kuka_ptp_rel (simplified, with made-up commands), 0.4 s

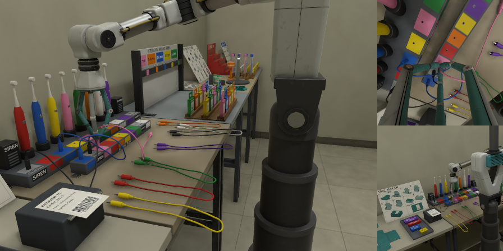R joints 82 33 -102 101 80 -75 -110, 573 -100 80, 0 0 -100, -100 1 0, 2, tips 0 -9 199, 5 3 199, -7 4 199. Torso joints 433. Base. Camera 45 644 391, 28 -91 -31, -96 -29 -1

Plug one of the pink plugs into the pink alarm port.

PTP_REL {A1 -0.29, A2 -0.25, A3 -0.69, A4 -0.54, A5 -0.27, A6 0.81, A7 -0.12}
GRIP(0.0)
